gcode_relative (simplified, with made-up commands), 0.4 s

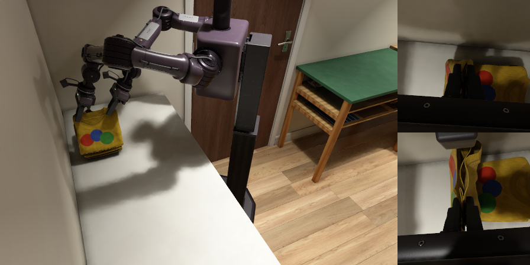R 485 234 1017, 41 45 -79, 65 -76 -10, 7. L 586 316 1017, 28 35 -90, 64 -76 -9, 8. Base. Camera -135 1159 1753, 17 -76 -62, -97 -25 3

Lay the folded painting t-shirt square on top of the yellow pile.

T1 G91 G1 X8.6 Y-8.3 Z-6.4 A0.6 B0.5 C-0.2 S5.5
T2 G91 G1 X7.1 Y-7.8 Z-6.0 A1.0 B0.4 C0.2 S5.9
